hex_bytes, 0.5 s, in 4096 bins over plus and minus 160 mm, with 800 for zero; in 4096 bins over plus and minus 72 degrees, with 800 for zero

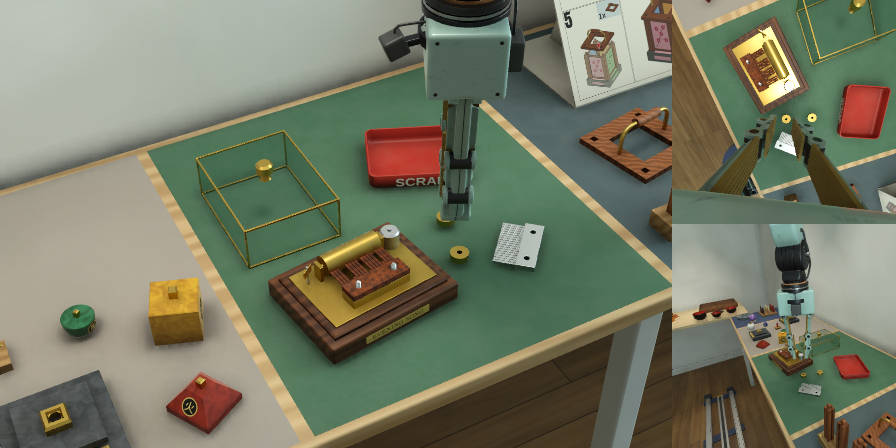R 110 743 909, -1 100 0, 3 0 100, 32. Camera 862, -2 66 75, 100 4 0

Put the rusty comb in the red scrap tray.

B3F5237E5802800BD0794
